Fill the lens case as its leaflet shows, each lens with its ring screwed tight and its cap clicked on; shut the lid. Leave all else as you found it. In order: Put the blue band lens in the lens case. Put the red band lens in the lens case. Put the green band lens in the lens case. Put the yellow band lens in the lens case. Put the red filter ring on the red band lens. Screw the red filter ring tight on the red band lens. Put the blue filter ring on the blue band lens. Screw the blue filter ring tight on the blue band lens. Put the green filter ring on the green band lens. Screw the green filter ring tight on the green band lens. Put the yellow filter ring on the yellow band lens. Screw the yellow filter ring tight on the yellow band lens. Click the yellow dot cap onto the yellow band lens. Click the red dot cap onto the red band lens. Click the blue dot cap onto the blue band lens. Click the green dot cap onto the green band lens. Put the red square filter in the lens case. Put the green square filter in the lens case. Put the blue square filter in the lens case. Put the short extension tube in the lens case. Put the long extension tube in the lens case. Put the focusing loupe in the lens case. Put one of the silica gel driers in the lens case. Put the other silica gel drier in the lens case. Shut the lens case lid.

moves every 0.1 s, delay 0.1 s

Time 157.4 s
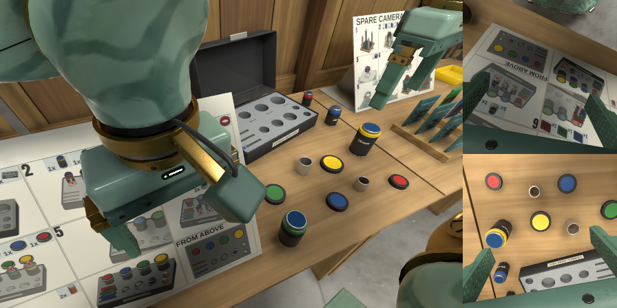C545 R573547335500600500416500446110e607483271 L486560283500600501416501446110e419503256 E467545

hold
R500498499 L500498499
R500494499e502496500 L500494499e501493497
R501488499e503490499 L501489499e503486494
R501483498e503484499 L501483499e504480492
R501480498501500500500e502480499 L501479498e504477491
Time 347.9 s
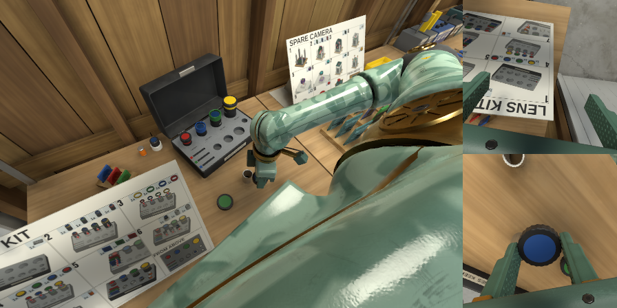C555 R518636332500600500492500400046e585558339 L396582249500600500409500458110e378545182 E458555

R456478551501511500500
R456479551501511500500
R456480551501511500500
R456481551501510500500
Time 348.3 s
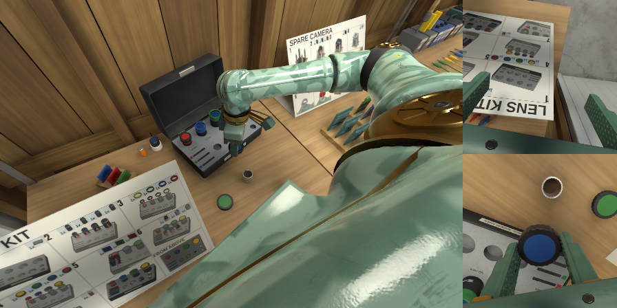C555 R500627353500600499477499403046e568561345 L397582249499600500409500458110e378545182 E458555

R455487551501504500500
R454495550501497501500
R458509545502486501500
R465521536502477501500
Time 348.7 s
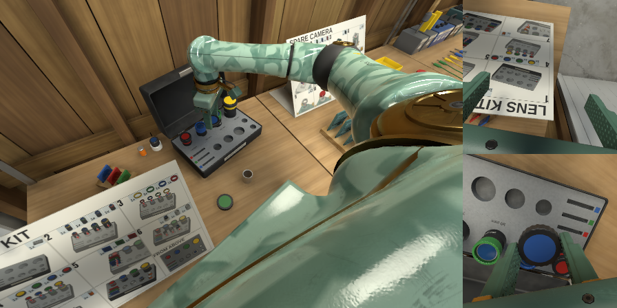C555 R481623374500600498475498403046e546563348 L397582249499600500409499458110e378544182 E458555

R479525521502481500500
R491521509502490500500
R499513502
hold
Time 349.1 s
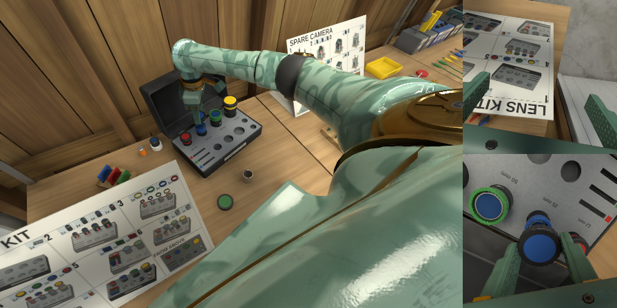C555 R474632382501600499496499400046e536567346 L397582249500600500409500458110e378545182 E458555

R501501500
hold
R500501500
R500509500
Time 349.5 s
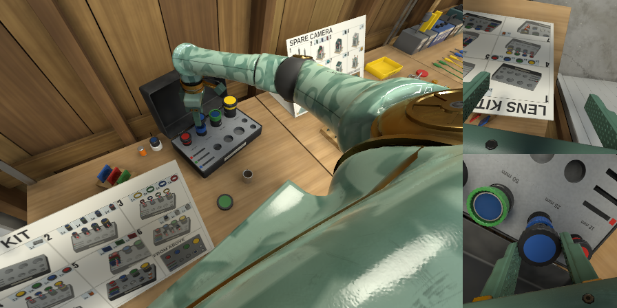C555 R474633382500600500497500400046e536567346 L397582249500600500409500458110e378545182 E458555

R500518500
R499518500
R500513500
R500509499
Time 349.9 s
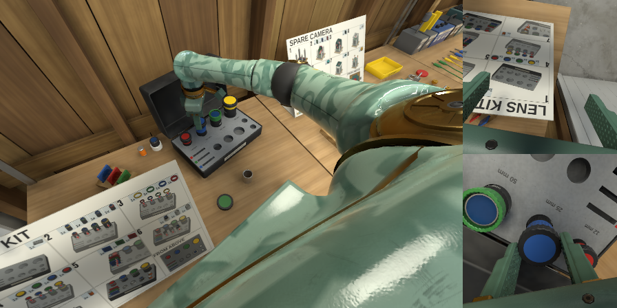C555 R473639382501600500496500400046e534570344 L397582249500600500409500458110e378545182 E458555

R500507499
R500506500
R500505500
R501506500
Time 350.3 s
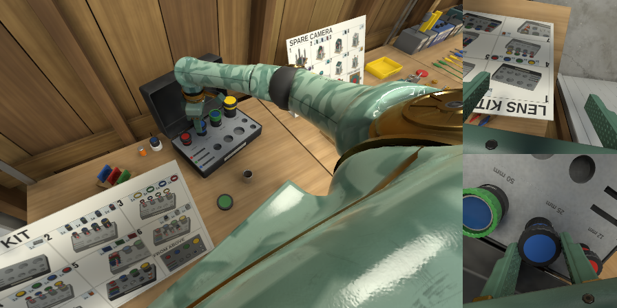C555 R473642382500600500497500400046e533571344 L396582249500600500409500458110e378545182 E458555

R501507500
R501507500
hold
hold
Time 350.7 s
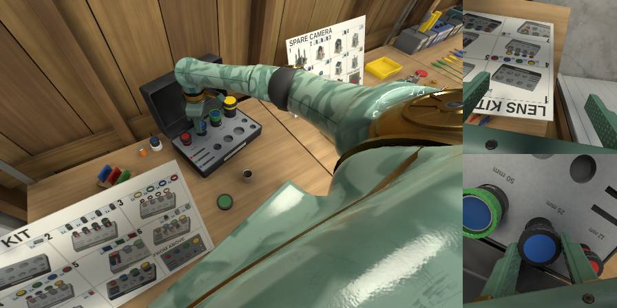C555 R473642382500600500497500400046e532571344 L396582249500600500409500458110e378545182 E458555

R500504500500499500514
R500502500500500500512
R500499500
R501495499
